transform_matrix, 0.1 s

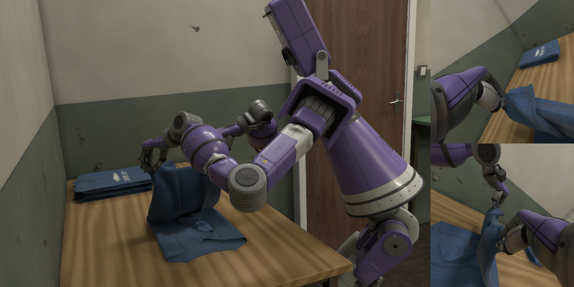R 407 131 1034, 31 16 -94, 83 43 35, 0, tips 19 42 123, 21 58 126, 4 54 125, -13 50 121. L 566 281 1036, 32 -4 -95, -94 12 -33, 0, tips 16 -43 122, 20 -58 125, 4 -58 125, -13 -53 122. Base. Camera -104 1280 1361, 40 -89 -21, -92 -39 -7
right matrix: -0.459 0.833 0.308 0.407 0.888 0.430 0.162 0.131 0.003 0.348 -0.937 1.034; gripper: 0.000; thumb: 0.019 0.042 0.123; index: 0.021 0.058 0.126; middle: 0.004 0.054 0.125; ring: -0.013 0.050 0.121
left matrix: -0.123 -0.938 0.323 0.566 -0.992 0.117 -0.038 0.281 -0.002 -0.326 -0.946 1.036; gripper: 0.000; thumb: 0.016 -0.043 0.122; index: 0.020 -0.058 0.125; middle: 0.004 -0.058 0.125; ring: -0.013 -0.053 0.122
base: 0.000 0.000 0.000

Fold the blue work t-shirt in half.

right matrix: -0.513 0.815 0.268 0.390 0.859 0.488 0.158 0.148 -0.002 0.312 -0.950 1.016; thumb: 0.018 0.059 0.116; index: 0.020 0.043 0.120; middle: 0.005 0.050 0.122; ring: -0.013 0.051 0.121
left matrix: -0.088 -0.955 0.282 0.550 -0.996 0.084 -0.026 0.298 0.001 -0.283 -0.959 1.018; thumb: 0.017 -0.056 0.116; index: 0.020 -0.047 0.121; middle: 0.004 -0.052 0.123
